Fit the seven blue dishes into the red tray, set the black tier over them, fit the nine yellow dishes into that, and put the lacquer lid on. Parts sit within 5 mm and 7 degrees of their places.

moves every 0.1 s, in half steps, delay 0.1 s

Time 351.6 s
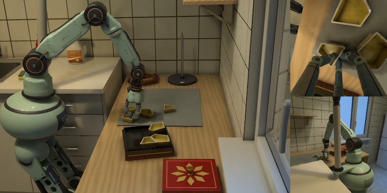C522 R475705690486599502598514490007t500489647i510506647m490506647e438570685

Ri494496499m501499499
Rt500509496i491494494m508494495
Rt500518490i482489486m518489487
Rt500525484i475484477m526484478
R500498500t500524485
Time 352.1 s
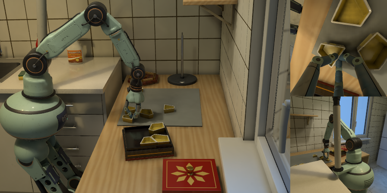C522 R475706690486599502598514490000t500491646i505505646m494505646e438570685

R500492500i476483479m524484480
R500480500m525484479
R500462500
R502444496
R509434488
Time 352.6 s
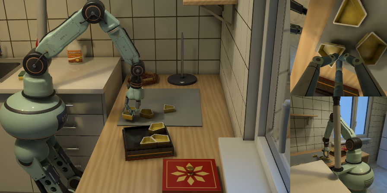C522 R475700689486599502599514490000t500491646i505505646m494505645e436567685

R519434470498498501500
R540446441498494501500
R560462415500490500500
R573482395501488502500i477482479
R579496383500488500500
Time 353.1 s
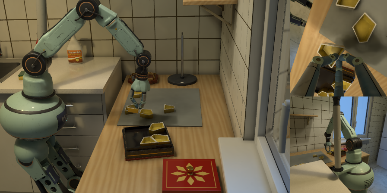C522 R486685674486599501599514495000t500491646i505505646m494505645e432562679

R581500379500488500500
R582500378500488500500
R582502380499488498500i475484478
R577504384499488498500
R563508402499490498500
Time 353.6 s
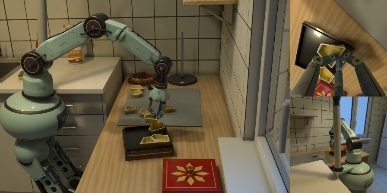C522 R507685641485599501599514507000t500491646i505505646m494505645e442579663

R547512428499492498500
R531516458499494498500
R515516481
R506510495
hold
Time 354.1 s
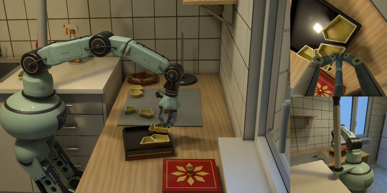C522 R516688627486599500598514512000t500492646i505505646m494505645e448598654

hold
hold
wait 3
R500502500
R497506500502498499500
R496508501
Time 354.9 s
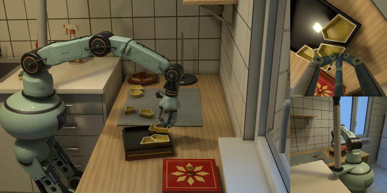C522 R517688628486599500598514512000t500492646i505505646m494505645e448598654

R498508501
R500508500
R500510500
R500510500
R500510500
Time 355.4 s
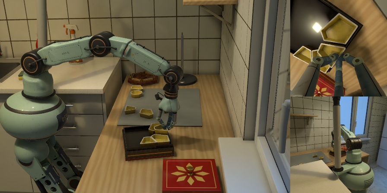C522 R516691628487599500598513513000t500492646i505505646m494505645e448599654

R500510500
R500510500
R500510500
R500508500
R500508500
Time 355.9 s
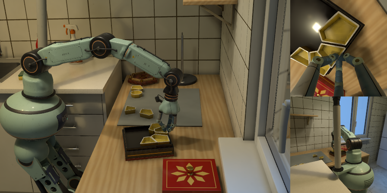C522 R516694628487599500598513513000t500492646i505505646m494505645e448601654

R500510500
R500508500
hold
hold
Rt500512494i486491491m514491491
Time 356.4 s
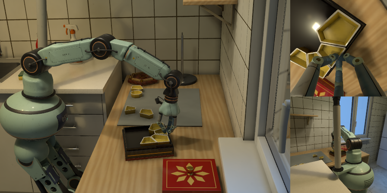C522 R516696628487599500598513513000t500492646i505505646m494505645e448602654

Rt500499500i499500500m501500500
Rt500498500i502501500m498501500
Rt500497499i504502499m497502499
Rt500495499i507503500m495503500
Rt500494500i507503501m495502501
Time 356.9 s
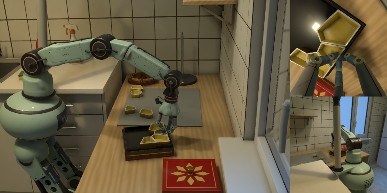C522 R516696628487599500598513513006t500488646i507506645m492506645e448602654

Rt500496500i506502501m495502501
Ri505501501m495501501
Ri504501501m495501501
Ri504501501
R500502500t500500501m497501502
hold
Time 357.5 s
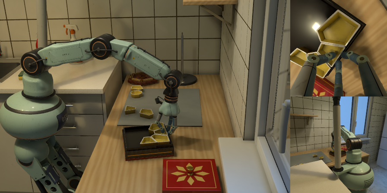C522 R516695628487599500598513513018t500483646i515508646m486508646e448601654

Rm497501502
R500498500i501500501
R500492500i499500500m497502501
R500480500
R500462503m501500500
R501458514500496500500m502499500
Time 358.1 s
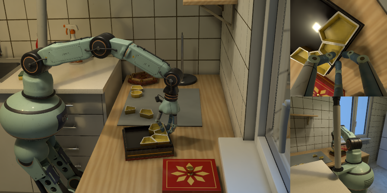C522 R516692628487599500598513513021t500483647i516509647m483509647e448600654

R504470538503492500500m502499499
R507484571506484498500
R510494604509474495500
R512498630511468494500
R512500643511466494500
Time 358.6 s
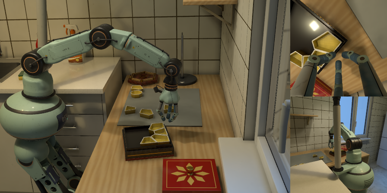C522 R518687646489599503595510529019t500483647i516509647m485508646e447592661

R513500647511466494500
R513502647511466494500
R513512647512466493500
R515528646511466491500
R512542633509468493500
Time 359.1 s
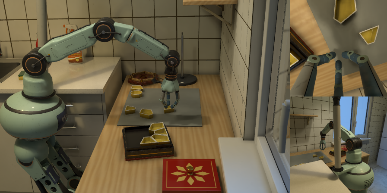C522 R522688686493599509581500558019t500483647i516509647m485508646e448588679

R509552612508474494500
R509548579506482495500
R504532545505490496500
R502514519503496498500
R499504506502498499500
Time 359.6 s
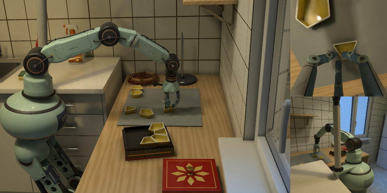C522 R524699709495599513569494572019t500483647i516509647m485508646e451596691

R500502500
hold
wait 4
R500502500
R499508498
R500510497
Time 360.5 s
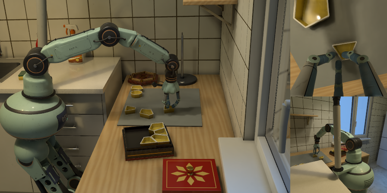C522 R524700709496599514569493572019t500483647i516509647m485508646e451597691

R500512497
R500512497
R502512499
R500510500
R500510500
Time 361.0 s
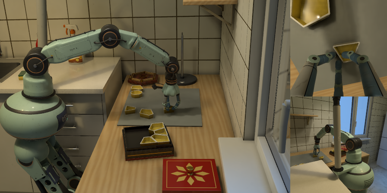C522 R524703709496599514569493572019t500483647i516509647m485508646e452599691

R500512500t500506500i495497500m504498500
R500512500
R500508500t500506500i495497500m504498500
R500504500t500506500i495497500m505498500
Rt500506500i495497500m504498500
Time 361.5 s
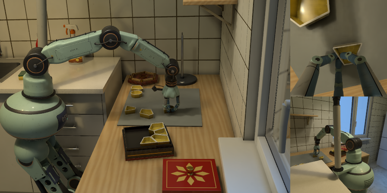C522 R524706709496599514569493572008t500489647i511506647m489506647e452600691

Rt500502499i499500499m505497500
Rt500500499m505497500
Rt500502498i497498498m503498499
Rt500512495i485491493m510495493
R500496500t500520489i475485483m520489484
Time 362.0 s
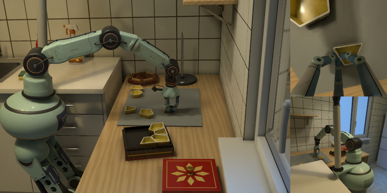C522 R524706709496599514569493572003t500491647i510506647m493503647e452601691

R500492500t500525484i469482475m527485476
R500476500t500523485
R500456500i471482476m526485478
R496440495500502500500
R492432486500508500500
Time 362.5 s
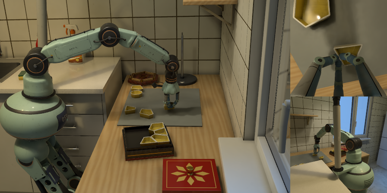C522 R524699709496599514569493572000t500494646i508506647m494503646e451597691

R481436466498518501500
R466448440497532500500
R452466416497546500500
R440482397497558502500
R435496391497562502500
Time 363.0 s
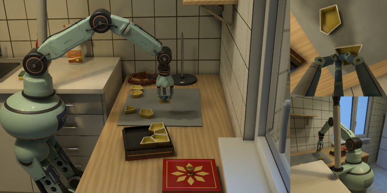C522 R516686693500599513587494549000t500494646i508506647m494503646e444578685

R434498386498562501500
R434498386498562501500
R434500389500562500500
R436500388500562500500
R436500388500562500500
